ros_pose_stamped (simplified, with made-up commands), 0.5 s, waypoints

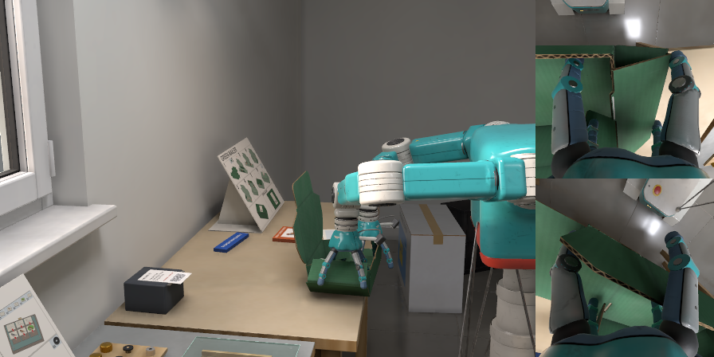R 413 -113 762, 0 0 -100, 28 96 0, 126, tips 0 -73 123, 72 0 123, 0 73 123, -73 0 123. L 450 137 800, 0 11 -99, -68 73 8, 126, tips 0 75 122, 73 0 123, 0 -73 123, -75 0 122. Base. Camera 280 1746 1410, 22 -95 -21, -98 -22 -1
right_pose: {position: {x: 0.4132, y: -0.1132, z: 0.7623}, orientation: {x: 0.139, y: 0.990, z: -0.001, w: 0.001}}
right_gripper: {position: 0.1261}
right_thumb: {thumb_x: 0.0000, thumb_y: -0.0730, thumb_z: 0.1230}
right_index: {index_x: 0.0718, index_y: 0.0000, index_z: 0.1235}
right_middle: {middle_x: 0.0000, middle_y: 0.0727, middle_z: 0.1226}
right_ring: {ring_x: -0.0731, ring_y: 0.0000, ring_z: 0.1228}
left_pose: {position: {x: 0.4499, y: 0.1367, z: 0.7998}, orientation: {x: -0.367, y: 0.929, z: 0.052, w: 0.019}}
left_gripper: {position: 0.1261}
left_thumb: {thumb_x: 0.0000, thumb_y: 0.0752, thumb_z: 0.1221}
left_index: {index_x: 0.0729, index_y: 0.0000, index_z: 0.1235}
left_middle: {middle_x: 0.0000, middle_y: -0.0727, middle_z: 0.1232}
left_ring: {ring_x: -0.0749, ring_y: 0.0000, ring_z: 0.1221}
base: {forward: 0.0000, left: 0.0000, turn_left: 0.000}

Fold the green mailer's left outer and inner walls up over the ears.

right_pose: {position: {x: 0.4138, y: -0.1140, z: 0.7570}, orientation: {x: 0.139, y: 0.990, z: 0.000, w: -0.003}}
right_gripper: {position: 0.1175}
right_thumb: {thumb_x: 0.0000, thumb_y: -0.0696, thumb_z: 0.1247}
right_index: {index_x: 0.0720, index_y: 0.0000, index_z: 0.1233}
right_middle: {middle_x: 0.0000, middle_y: 0.0708, middle_z: 0.1247}
right_ring: {ring_x: -0.0701, ring_y: 0.0000, ring_z: 0.1248}
left_pose: {position: {x: 0.4501, y: 0.1038, z: 0.8140}, orientation: {x: -0.368, y: 0.930, z: 0.012, w: 0.002}}
left_gripper: {position: 0.1259}
left_thumb: {thumb_x: 0.0000, thumb_y: 0.0701, thumb_z: 0.1244}
left_index: {index_x: 0.0721, index_y: 0.0000, index_z: 0.1231}
left_middle: {middle_x: 0.0000, middle_y: -0.0746, middle_z: 0.1225}
left_ring: {ring_x: -0.0706, ring_y: 0.0000, ring_z: 0.1237}
